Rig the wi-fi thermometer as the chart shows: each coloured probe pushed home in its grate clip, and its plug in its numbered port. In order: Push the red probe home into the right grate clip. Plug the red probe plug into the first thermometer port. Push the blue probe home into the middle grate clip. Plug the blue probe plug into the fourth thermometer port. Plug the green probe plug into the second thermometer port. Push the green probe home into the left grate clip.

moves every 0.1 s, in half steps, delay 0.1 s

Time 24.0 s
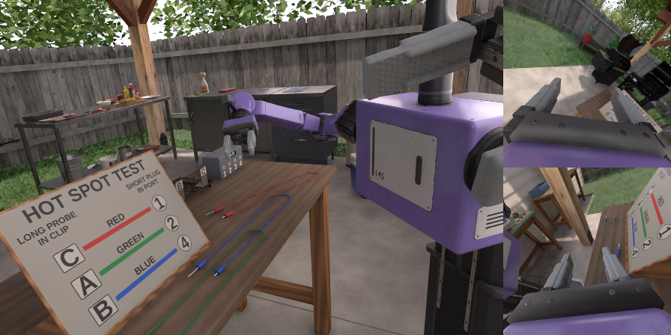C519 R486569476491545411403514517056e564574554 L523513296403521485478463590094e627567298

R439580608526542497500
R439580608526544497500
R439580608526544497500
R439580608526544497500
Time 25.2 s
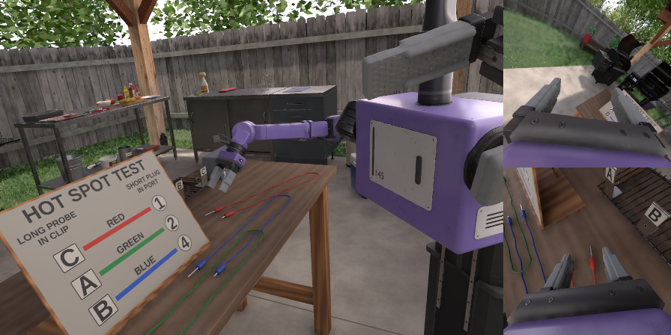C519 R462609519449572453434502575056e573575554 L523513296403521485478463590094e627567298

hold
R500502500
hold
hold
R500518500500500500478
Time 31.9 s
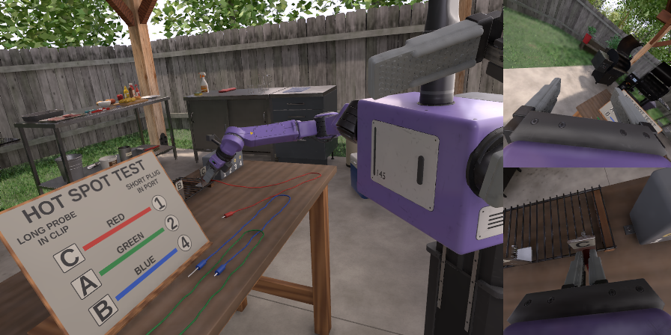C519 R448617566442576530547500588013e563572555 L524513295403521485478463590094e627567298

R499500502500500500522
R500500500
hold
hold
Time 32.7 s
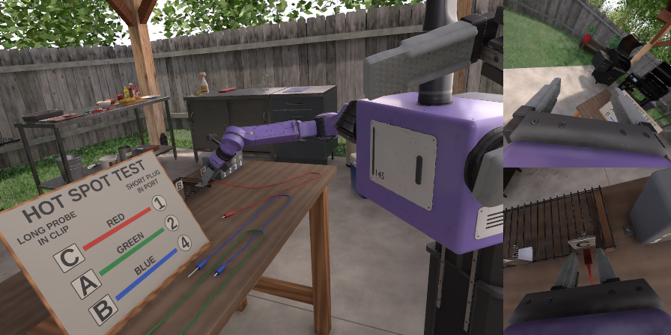C519 R448617566442576530547500588035e564573555 L523513296403521485478463590094e628567298

R534442441500472500522
R534456419500460500500
R530472408499454502500
R526488403499450502500
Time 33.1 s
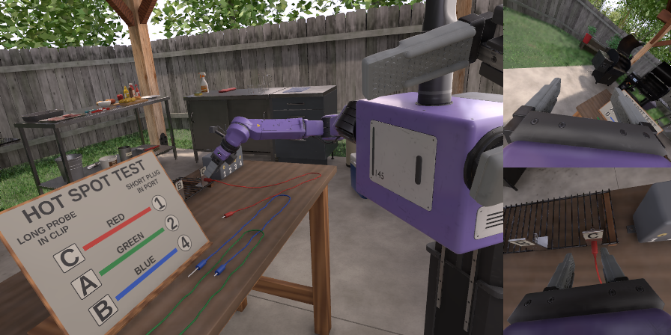C519 R453608560440576525538500592049e570575554 L523513296403521485478463590094e627567298

R521496403499448502500
R522500402500448500500
R522500402500448500500
R523502400500448500500
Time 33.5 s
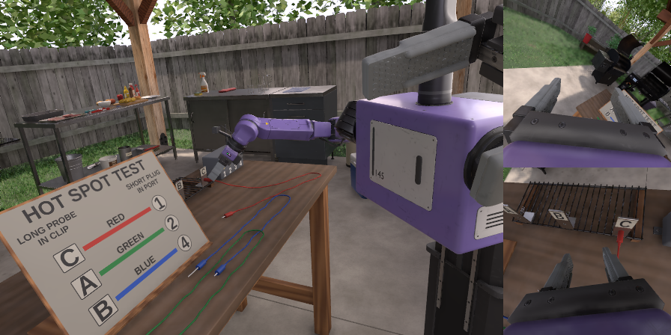C519 R458606543434575505508500600057e576577553 L523513296403521485478463590094e627567298

R523502400499448502500
R525502401499448502500
R526502403497448501500
R526504403498448499500
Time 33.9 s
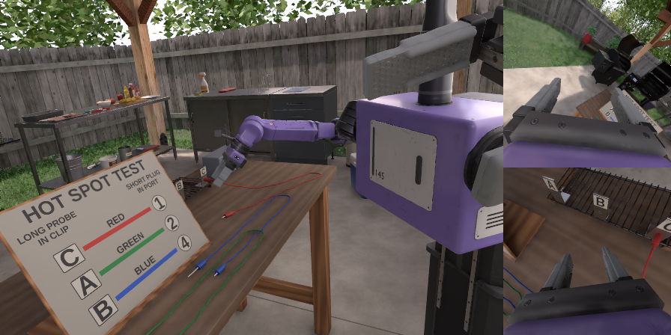C519 R462606526435575486479500598057e578578553 L523513296403521485478463590094e627567298

R525506405498448499500
R523512413500450500500
R521518426499454502500
R516528450499464502500
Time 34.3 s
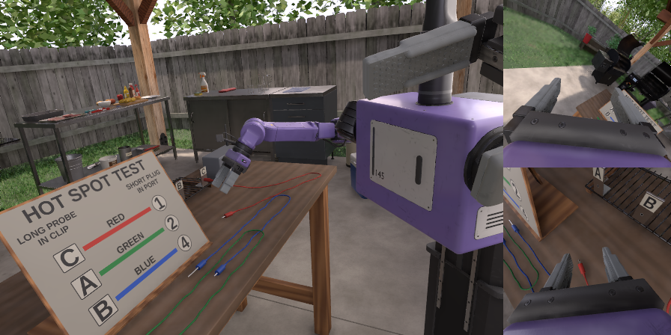C519 R465607513441575470455500589057e577577553 L523513296403521485478463590094e627567298

R510534471497474501500
R504528488498484499500
hold
R500506500
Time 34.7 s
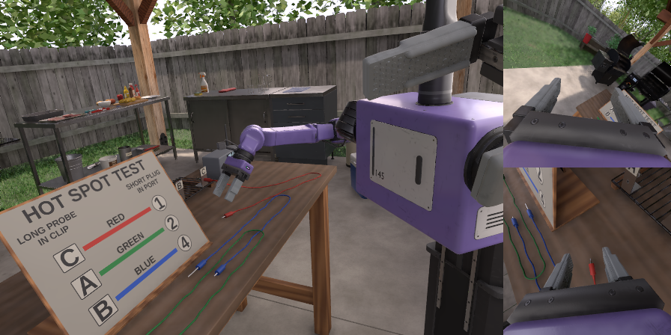C519 R468612504448574458437500578057e576577553 L523513296403521485478463590094e627567298

hold
hold
R507518508502500501478
R512534512
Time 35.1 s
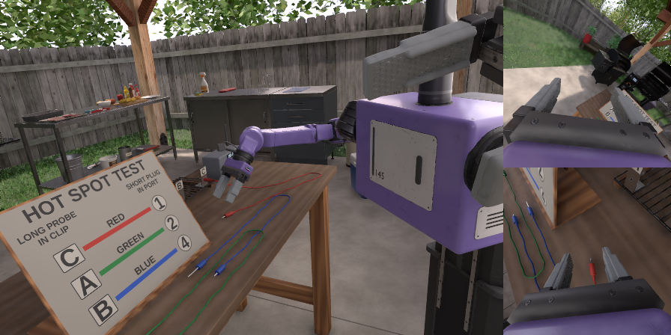C519 R468613504449574457436501577057e576577553 L523513296403521485478463590094e627567298

R518550518
R517554520500498500500
R514552516
R510546512
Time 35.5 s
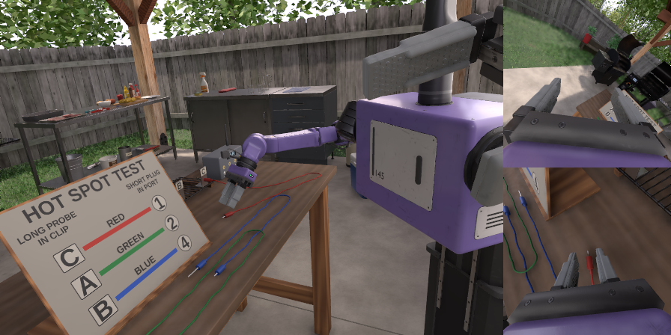C519 R470619507449574457436500577035e579579553 L523513296403521485478463590094e627567298

R506540505
R504534502
R502524501
hold
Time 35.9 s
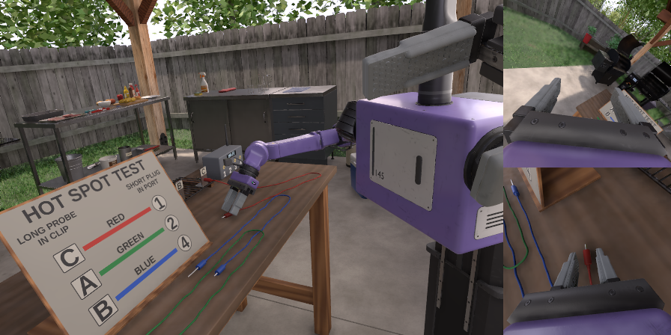C519 R471627508449574457435500576035e581580552 L523513296403521485478463590094e627567298

hold
hold
R500502500500500500466
hold
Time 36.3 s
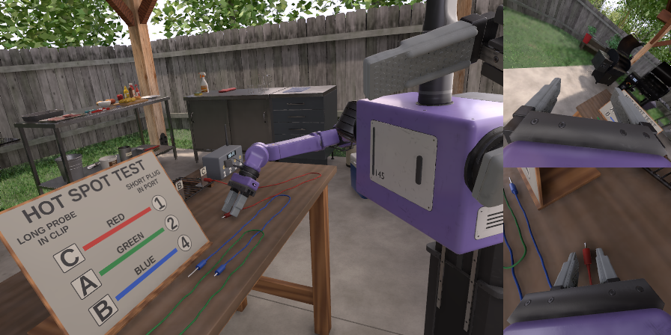C519 R472628508449574457435500576030e581580552 L523513296403521485478463590094e627567298

hold
hold
hold
hold
R497480501500502500500
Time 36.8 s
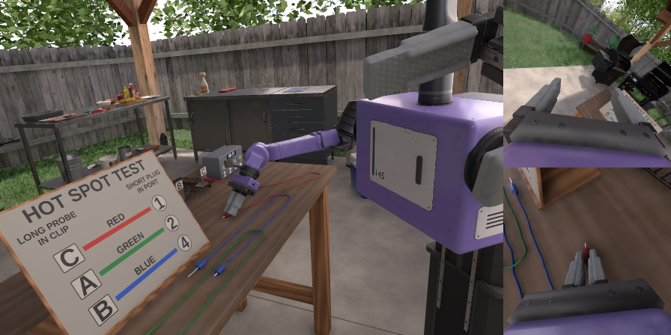C519 R472628508449574456435500576012e581580552 L523513296403521485478463590094e627567298

R498458504500506500500
R499428520500514500500
R503414539500522500500
R503422571502532501500
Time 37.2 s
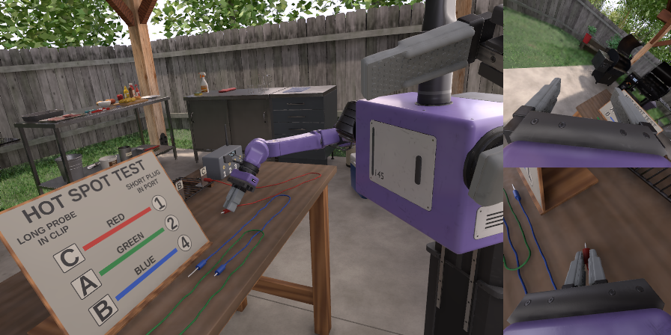C519 R471622509448574458438500578012e582580552 L523513296403521485478463590094e627567298

R506440597500540500500
R507462617500544500500
R507476626500548500500
R507486629500548500500
